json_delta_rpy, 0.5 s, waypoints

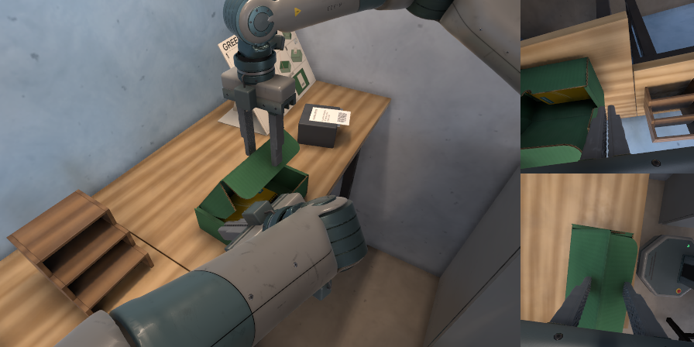R 634 -96 179, -5 0 -100, -100 4 5, 55. L 607 63 118, 74 -13 -66, 13 99 -5, 4. Base. Camera 353 309 574, 43 -60 -67, -83 -56 -3

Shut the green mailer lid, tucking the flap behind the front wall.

{"right": {"position": {"x": 0.1, "y": 0.2, "z": -1.1}, "rotation": {"roll": 0.1, "pitch": 0.1, "yaw": 0.0}}, "left": {"position": {"x": 29.1, "y": -5.8, "z": -14.5}, "rotation": {"roll": -19.6, "pitch": 45.6, "yaw": -13.6}, "grip": 0.00}, "base": {"forward": 0.0, "left": 0.1, "turn_left": 0.0}}
